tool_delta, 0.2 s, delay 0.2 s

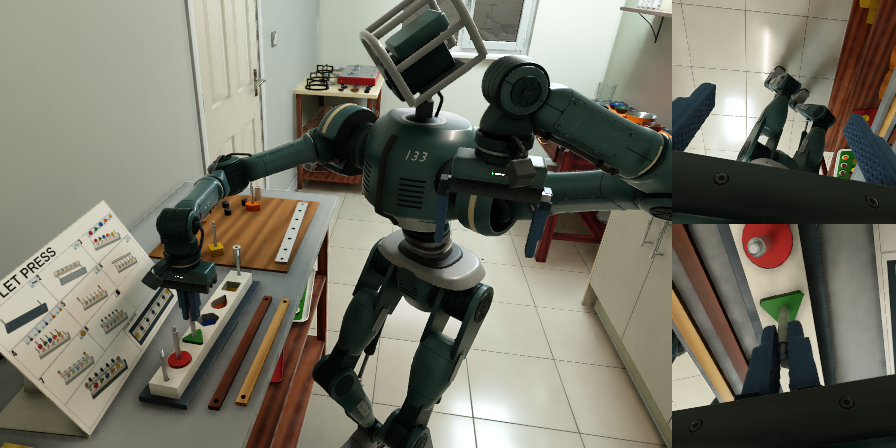R -285 627 777, 0 100 -1, -98 0 20, 9. L 213 316 564, 0 100 0, -96 0 29, 110. Base. Camera 740, 1 47 88, 100 -3 0

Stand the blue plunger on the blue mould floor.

R500500500500500500515 L500500500 B500500500
